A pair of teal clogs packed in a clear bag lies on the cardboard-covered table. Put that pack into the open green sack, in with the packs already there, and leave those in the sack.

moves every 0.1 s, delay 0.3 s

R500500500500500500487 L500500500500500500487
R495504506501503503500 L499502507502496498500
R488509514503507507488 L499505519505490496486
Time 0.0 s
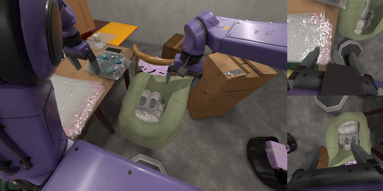C555 R541590327500600500406500533094e592527260 L438585346500600500594500467094e472509272

R482514522505510510500 L498509529507484493500
R479516526506512512489 L497511534508482492488
R479517527506513513500 L497510533508482492500
R479516525506513513489 L497509532509482493489
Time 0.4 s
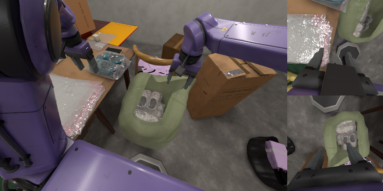C554 R539592330495600502408495538068e592528262 L438586350503600504596498473069e470509273

R480515524506513513500 L497508532509482493500e493505517
R481514525506512513490 L497509532509481492490e493505517
R481514525507512513500 L497509532509481492500e493505516
R481514525507513513491 L496509531509481492491e493504514
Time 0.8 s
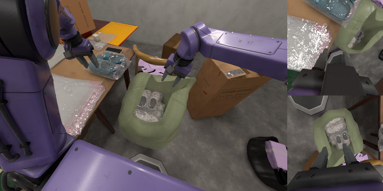C555 R532598339482598511417479551046e593535266 L437590361510598515599490495046e466509280

R482513524507513513500 L496508530509482492500e494505513
R482513523506513513493 L497507529509482492493e494505513
R483512523506512513500 L497507529509482492500
R483512523506513513494 L497508528509481492494
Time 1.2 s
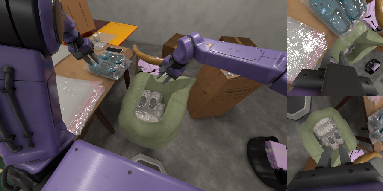C555 R525603347470593522430463561028e594541270 L436593372515595527597480516027e464511286

R484511522507513513500 L496508528509481492500
R484511521507513512496 L496507527509482493496
R485511520507512512500 L496507526509482493500
R486510521506513512500 L497506525509482493500
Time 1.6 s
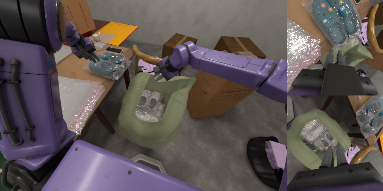C555 R519607356460585534447449567015e594547273 L435596383517590541588468535014e461513291

R485511522506513513500 L496508526509481492500
R484512524506513513497e487508509 L496509529510481492497e497509514
R481515527507512513500 L494511534509481492500
R479517531507513513500 L494513539509482492500
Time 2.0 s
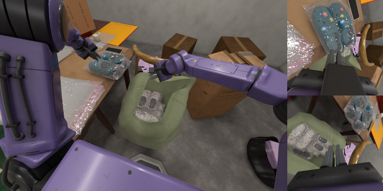C555 R514611363455576547466437570011e593552276 L434599392514584553575456549010e460515295

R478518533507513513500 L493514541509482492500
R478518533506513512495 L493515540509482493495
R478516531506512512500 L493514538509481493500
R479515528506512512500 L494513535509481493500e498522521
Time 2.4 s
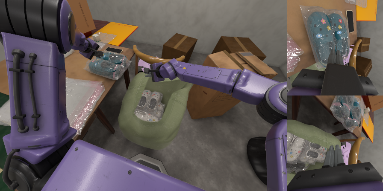C555 R507617373452565559487428568005e587555280 L432603404509576564557444559004e458520301

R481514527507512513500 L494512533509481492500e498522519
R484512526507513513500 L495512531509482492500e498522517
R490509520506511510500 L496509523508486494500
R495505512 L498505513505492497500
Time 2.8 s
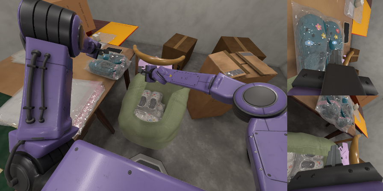C555 R499623384453553570508423564000e576562284 L429608418500569573537433564000e456527310

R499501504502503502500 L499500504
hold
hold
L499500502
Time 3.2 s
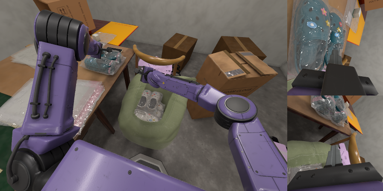C555 R496626390456544578523421557000e572577286 L428611425492563577522426563000e455533314

L490501509
L481501517
L475502523
L475504523
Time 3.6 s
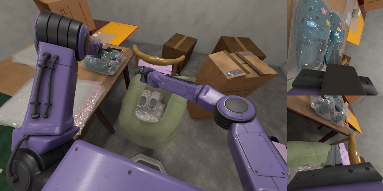C555 R495626390457544579524421557000e572578286 L427611426492563577522426563000e455533315

L480508519
L484511514
L490513509
L494513505
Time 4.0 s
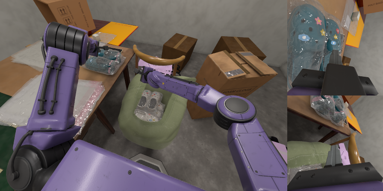C555 R496626390457544579524421557000e572578286 L419612433492563577522426563000e452540319

L498509502
hold
L500504500
R500501501
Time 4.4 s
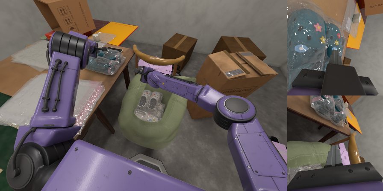C555 R496626390457544579524421557000e572578286 L416617437492563577522426563000e448547323

hold
L501504499
L508504494e507495498
L515505487
L523505480
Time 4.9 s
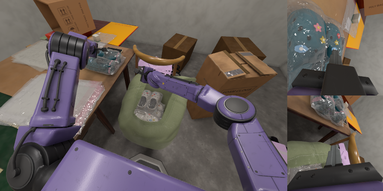C554 R495626391457544579524421557000e572578287 L416617437492562578522425562000e447547323

L526505476499501500500
L531505472e514475485
L535505469498502500500e528479485
L536505468
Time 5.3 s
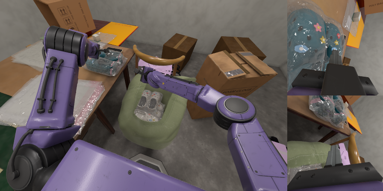C554 R496626391456544579524421557000e572578286 L420617433492562578522425562000e449543321

L535505469
L530505472499501500500
L527505475
L523505478
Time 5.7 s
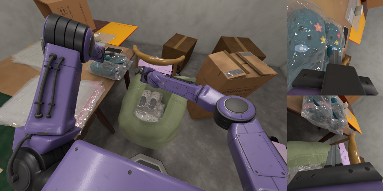C554 R496626391457544579524421557000e572579286 L432617422493562578523425562000e457535316

L520505482498501500500
L514505488
hold
hold
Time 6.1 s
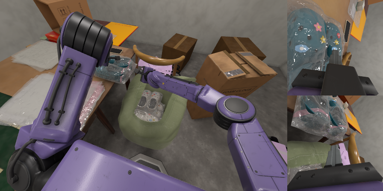C554 R496626391457544579524421557000e572579286 L441617414494562578523424561000e471533310

hold
hold
R499500502 L495497499498503498500
R497500503500499500500 L488490501497506495500
R494500504 L478487505497510492500
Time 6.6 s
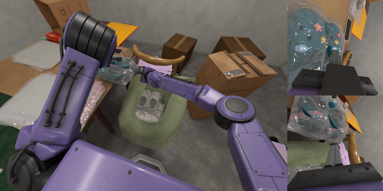C554 R496626391457544579524421557000e572579286 L444617412494562578524425562000e474532308

R493499503500499500500 L470489510497513489500
R493500504500499500500 L463494514497514488500e428502513
R494500505 L458496518497514488500e438515515
R493501505 L456498518497514489500e448526517
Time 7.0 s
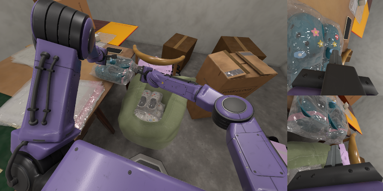C555 R494626391456544578523421557000e571578286 L439614413504565576524425562000e463527308

R494500505500499500500 L456499517497514489500e450533517
R493500504 L458502514497513489500e453539516
R493499505500499500500 L461507512497511490500
R493500504 L468516510498509492500
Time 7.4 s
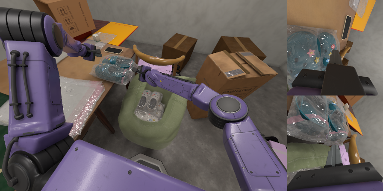C555 R492626393455544578523421557000e567578287 L424612419527565571524424561000e439531313

R495500504 L475524509499507494500
R496500502500499500500 L483529506499505496500
R498500502 L489528504500504497500
L495519501500502498500
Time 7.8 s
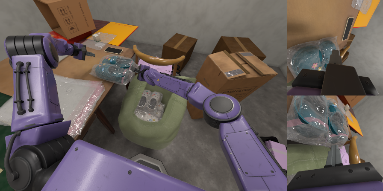C555 R489626395454544577522421558000e562577287 L411616424544564564523424561000e424546319

L498509500
hold
hold
hold
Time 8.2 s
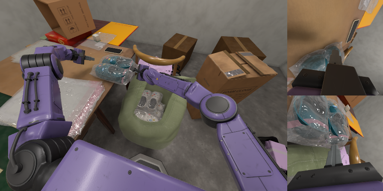C555 R489626395454544577522421558000e560577287 L407625425549563561523424560000e418561321

R495500501500502500500 L506500503500502500500
R490500503500503500500 L511500504500503500500
R487500504 L514500502
R489499504 L512500499
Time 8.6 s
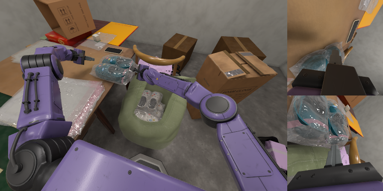C555 R489626395454544577522421558000e560577287 L407625425549563561523424560000e417562321

R493498502e491505499 L507498498
R495496500e498504499 L506496498
R494493499e499501500 L505493499
R495489499e501497500 L505488499
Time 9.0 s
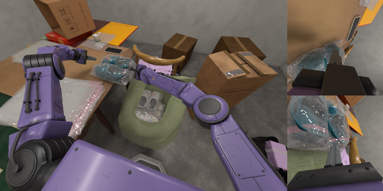C555 R486626397456544578523421557000e555578287 L411625425550563560524423560000e419562322

R494483499 L505484499
R495482498 L506481499
R495486498 L506486499
hold
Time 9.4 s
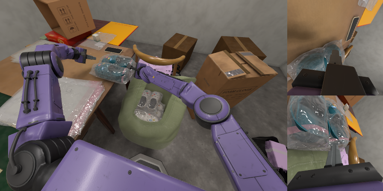C555 R486623397457544578523421557000e555577286 L411623425549563560524424560000e419559321

hold
hold
R495498499
hold
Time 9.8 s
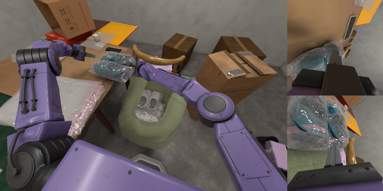C555 R485620397457545578523421557000e556575287 L411619425549563560525424560000e419556321

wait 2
R504501492500501503500 L515490493500503501500
R514503485500503505500 L525483486500504503500e517464494
R526507478500505508500 L539476478500505506500e527448489
R533510474500506509500 L547476474500506508500e534447486
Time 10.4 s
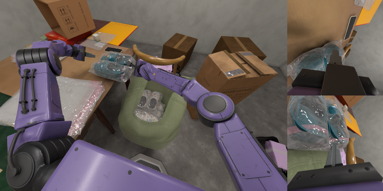C555 R486619397457545578523421557000e556575287 L411619425549563560525424560000e419556321

R537516474499507510500 L552479472499506510500e540450483
R537519476498506511500 L554483471498505510500e544455481
R538524477498506511500 L555487470497504511500e548461479
R538525478497505511500 L557489470497504511500e550467477
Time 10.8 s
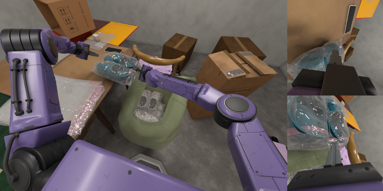C555 R496623389460542581533424556000e571577286 L422612418546567559534426558000e427542318

R538526478497505511500 L559491470497504511500e552473476
R538527479497504511500 L559493470497503511500e554479475
R536529480496503510500 L560497471497503511500e556485473
R535532481496503510500 L560501471496502510500e556491473
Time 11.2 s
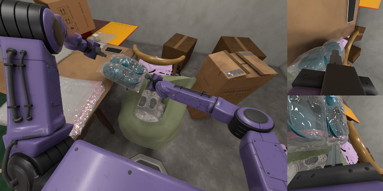C555 R511633381462541583546431555000e589587280 L440607408537574556547433558000e443526310

R533537483496503510500 L558509473496502510500e551498476
R529545485496502510500 L554519474496502509500e538501481
R524550488496501509500 L549529477496501508500e523502488
R519554490497501508500 L545536480496501507500e512503496
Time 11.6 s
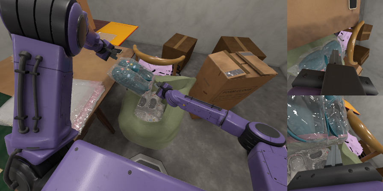C555 R525645374462541583557440556000e601597271 L460605399527580553557442559000e463520300

R516555490497501507500 L541541482497501506500e508506503
R515556491497500506500 L539545482497501506500e507510508
R515556492498499506500 L537548483497500505500e508514511
R516556492498499505500 L536550484497500504500
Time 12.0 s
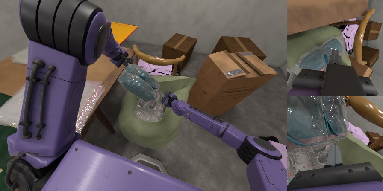C555 R536664369460542581564449558000e604609262 L476615391518585550563451561000e474521295

R518554491499499504500 L534553486
R522551491499499502500 L533555487498500501500
R524548491499499501500 L530557488499499500500
R526544491499499498500 L528558489499498498500
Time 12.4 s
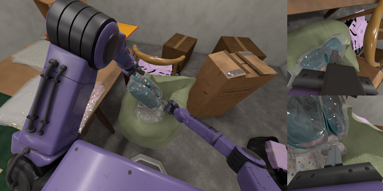C555 R543686366458544580567455559000e598622255 L488630386512587548566457562000e477525297

R526539491498499496500 L523558490500497497500
R525533491498499494500 L520557491500497495500
R525523490497499491500 L515555491500497494500
R525514488497499487500 L511553491501496492500
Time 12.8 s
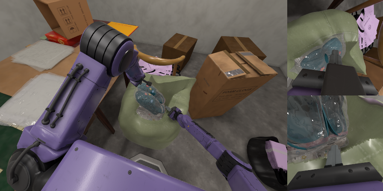C555 R553704362459547578566456561000e590629253 L497650383511588547565458564000e483535303

R523503488496499484500 L506551490501494491500
R519497488496499483500 L503548491502494489500
R515494488495499483500 L499544493502493489500
R516497487495500484500 L495539496502494490500
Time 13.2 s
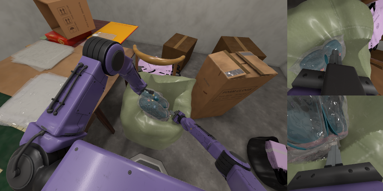C555 R564714357466556576559450563000e589629253 L501669380513586549559453566000e475547315

R510498492497500489500 L495526498501496493500
L497513499
hold
hold
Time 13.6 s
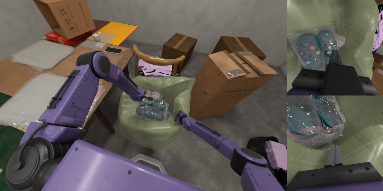C555 R569712353478566572548443567000e600621254 L501684378520583552548446569000e459563326

hold
hold
hold
hold
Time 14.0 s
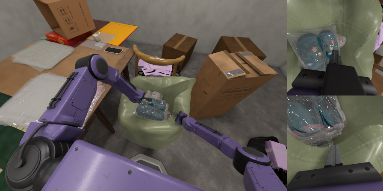C555 R570712353480567572546442567000e601619255 L500686378521583552546445569000e455567327

hold
hold
hold
R500503502500499498500 L486503506501498499500
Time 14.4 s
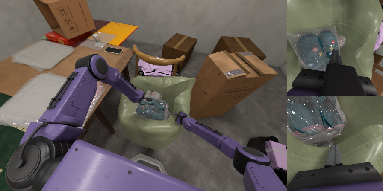C555 R570712353480567571546442567000e601619255 L500686378521583552546445569000e455567327

R499506505500498496500 L472507512501496498500
R498509508501497494500 L461514516502494497500
R497510510501496494500 L462519516502494497500
R496512511501496494500 L470526513503494497500
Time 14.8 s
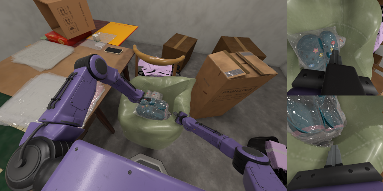C554 R570713354480567571545442568000e601619256 L498686379521582553545444570000e454567327

R495512512501496494500 L480530511503494497500
R493511511501497494500 L488534507503494497500
R493509510501498495500 L493533505502495497500
R493507508501498496500 L497531503
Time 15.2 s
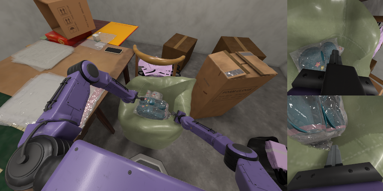C555 R569717357482568571537438569000e595621259 L486694385520580556538441571000e444575328

R495505506 L499527502501498499500
R496503504 L501518500501499499500
hold
hold
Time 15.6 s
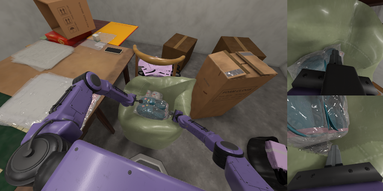C555 R566720360483568571531435569000e586624262 L483706386519579559532438572000e442588327

hold
L500500499
R500500501 L500500500
R498501504 L505499501498500502500
R494503507 L511498503496500505500
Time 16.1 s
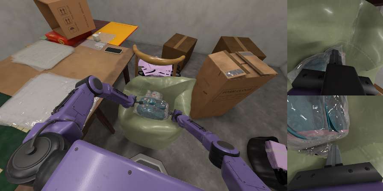C555 R566721361483568571531435569000e583625262 L483709387519578560531437572000e442593326

R490503506 L515497502
R490501505 L513498501498499503500
R493497503 L508499498
R493494502500499500500 L507497498
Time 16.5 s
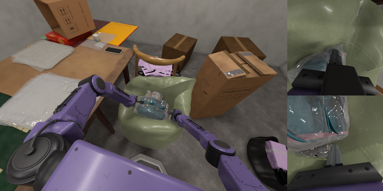C555 R564721363483568571531435569000e580625263 L486709387516580557533441573000e446592326

R494489501 L508492496500501499500
R496484498 L510487493501502498500
R501482493 L514484489502502498500
R506482488 L517484487503502498500
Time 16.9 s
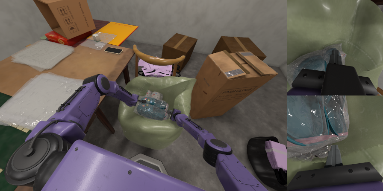C555 R564721363485569571531435569000e577625264 L487707387513581558533442574000e451590326

R511485485 L521489484502502497500
R513488484 L524493484501502497500
R514490484 L524497483500502496500
R512491484 L522499484501502496500
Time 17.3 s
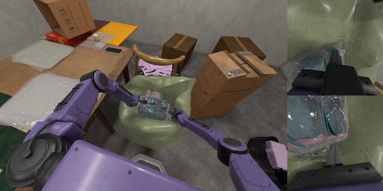C555 R566716360485569571530435570000e589620264 L490702384515579560533439572000e450586327

R506491483 L516502483501503495500
R500492482 L510505483500503494500
R492495483 L502509484499503494500
R486498485 L497512485499503494500
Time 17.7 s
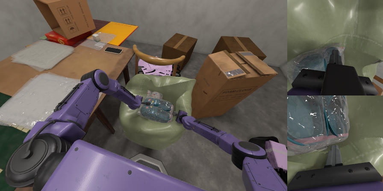C555 R573713354485569571530435570000e600616259 L497701379518577561532437571000e451585327

R483502489 L494515489499503494500
R482504494 L492516493499502494500
R482506498 L492515497
R482506501 L493514498499501496500
